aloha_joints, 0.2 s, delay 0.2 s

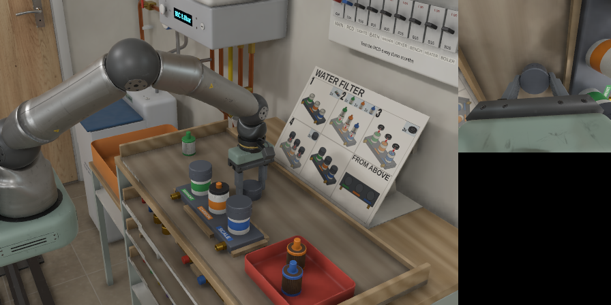R joints 53 52 51 96 -48 56 -74, 563 -176 35, 0 0 -100, -100 0 0, 58. Torso joints 524. Camera -64 -1145 752, 44 76 -47, 86 -50 0
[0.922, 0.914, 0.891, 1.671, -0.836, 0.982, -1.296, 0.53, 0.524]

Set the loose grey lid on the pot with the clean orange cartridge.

[0.953, 0.883, 0.940, 1.666, -0.816, 1.032, -1.318, 0.43, 0.524]
